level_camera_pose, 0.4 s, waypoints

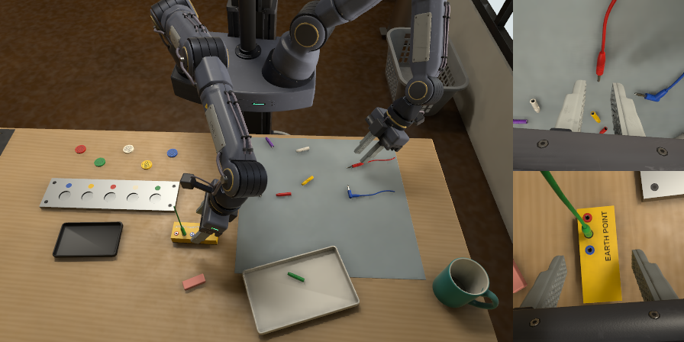R -136 766 404, -50 87 3, 6 0 100, 65. L 285 776 621, -47 87 -16, 32 0 -95, 24. Camera 825, 0 81 59, 100 0 0
R466691351450587503506500600065 L571694405453587484532500405024

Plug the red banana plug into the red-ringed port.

R462699351 L571702405
